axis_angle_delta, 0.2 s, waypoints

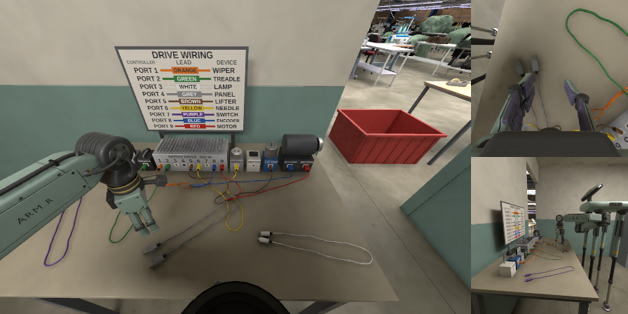R 492 254 96, -2 0 -100, 88 47 -2, 56. Base. Head 0 40. Camera 241 0 541, 77 0 -64, 0 -100 0

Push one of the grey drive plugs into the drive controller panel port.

position: -2.6 -0.5 -1.4; rotation: 0.00 0.00 1.00 7.0
base: 0.0 0.0 0.0
